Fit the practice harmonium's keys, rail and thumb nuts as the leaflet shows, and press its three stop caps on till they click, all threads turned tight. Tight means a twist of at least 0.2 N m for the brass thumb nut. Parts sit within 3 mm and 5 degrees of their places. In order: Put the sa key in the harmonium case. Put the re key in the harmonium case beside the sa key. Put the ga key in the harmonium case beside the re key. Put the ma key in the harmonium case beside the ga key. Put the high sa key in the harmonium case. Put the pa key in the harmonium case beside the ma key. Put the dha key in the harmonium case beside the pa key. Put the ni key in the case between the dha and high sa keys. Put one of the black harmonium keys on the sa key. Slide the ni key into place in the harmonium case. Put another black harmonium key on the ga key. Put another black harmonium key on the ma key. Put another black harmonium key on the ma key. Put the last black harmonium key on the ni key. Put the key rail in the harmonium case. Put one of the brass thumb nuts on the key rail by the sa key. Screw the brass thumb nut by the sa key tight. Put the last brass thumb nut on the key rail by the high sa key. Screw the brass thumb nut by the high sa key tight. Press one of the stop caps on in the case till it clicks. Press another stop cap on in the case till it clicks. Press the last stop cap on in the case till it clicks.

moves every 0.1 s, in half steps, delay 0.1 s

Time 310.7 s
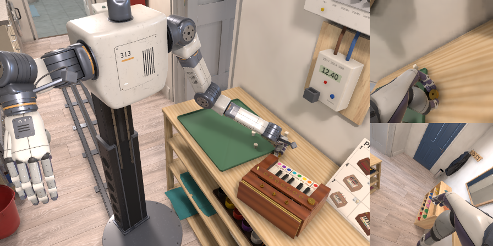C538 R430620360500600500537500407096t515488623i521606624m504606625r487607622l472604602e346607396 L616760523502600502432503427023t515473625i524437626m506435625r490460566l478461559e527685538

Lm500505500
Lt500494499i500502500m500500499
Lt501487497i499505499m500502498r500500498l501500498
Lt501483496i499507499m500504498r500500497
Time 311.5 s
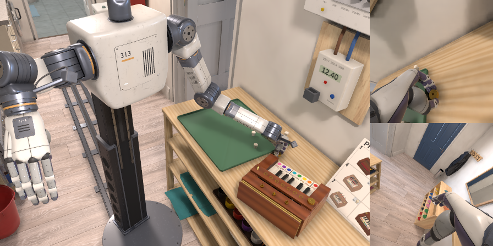C538 R430620360500600500537500407096t515488623i521606624m504606625r487607622l472604602e346607396 L616758523502600502432503427020t515472624i524438625m506437625r490460562l479461556e526685538

L493400492t501489497r500500497l500500498
L484384480498504501500t501488497i499506498l500499498
L471376462498508501500t501486497i499507498m499506498r500499497l500499498
L454374442500512500500t501486496m499506497l500499498e489500511
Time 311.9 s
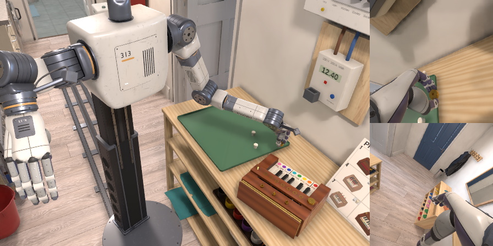C538 R430620360500600500537500407096t515488623i521606624m504606625r487607622l472604602e346607396 L614737521502600502431503428020t515472624i524438625m506437625r490460559l479460554e524685544

L438390421501516502500l500499498e490504497
L428416406499518503500i499508497r499499499e489508483
L422452397499520503500l500499499e482512470
L419488394499522503500e476514464
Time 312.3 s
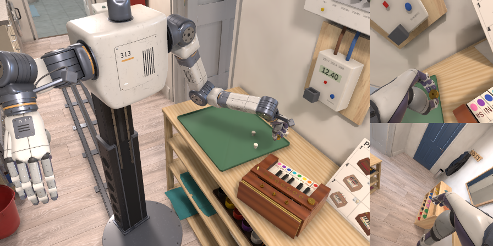C538 R430620360500600500537500407096t515488623i521606624m504606625r487607622l472604602e346607396 L601717504502600501423502436020t515472624i524438625m506437625r490459557l478459551e521686544

L420518396499520503500i498507498r500499499e469516465
L423530399499520503500t501488497m500504499e469514463
L430532407499518503500t501490498i499506499r500499499e471512464
L443530423498516501500m501503499
